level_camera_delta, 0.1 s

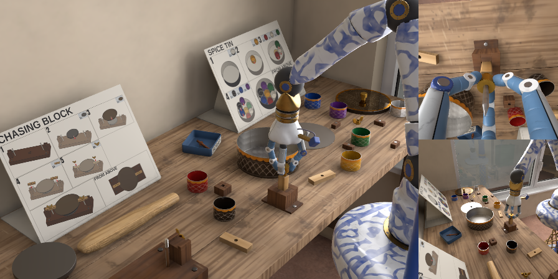R 188 825 1355, -1 100 1, -96 -1 -27, 19, tips 0 -20 146, 11 10 145, -14 11 145. Base. Camera 941, -1 48 88, 100 1 0

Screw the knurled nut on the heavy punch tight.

R500500500500501500485t501526486i478491486m519468478 B500500500
